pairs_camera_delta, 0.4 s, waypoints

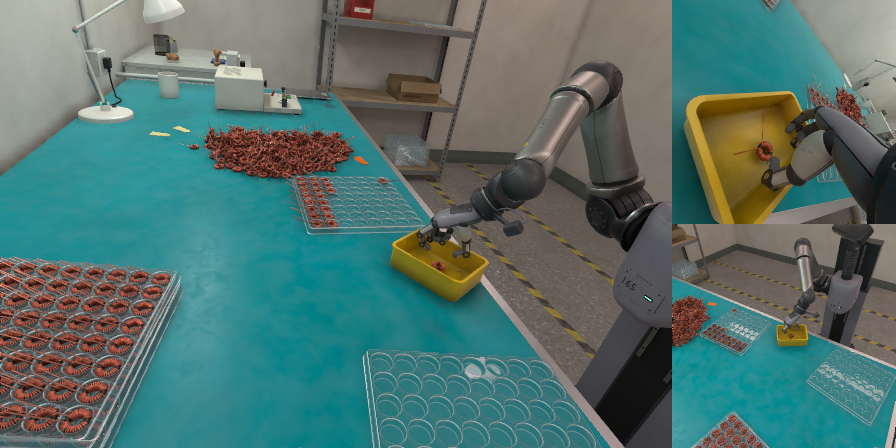R 204 59 772, -10 86 50, -94 -25 23, 26, tips 13 13 91, 13 66 92, 5 36 62, -8 34 55. Camera 449, 11 -86 -49

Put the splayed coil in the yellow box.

position x=-14 y=-82 z=-52 rotation rx=+0.0 ry=+0.0 rz=-0.1 grip=+20 thumb thumb_x=+0 thumb_y=-13 thumb_z=+12 index index_x=-1 index_y=+19 index_z=+13 middle middle_x=+0 middle_y=+0 middle_z=+0 ring ring_x=+0 ring_y=+0 ring_z=+0
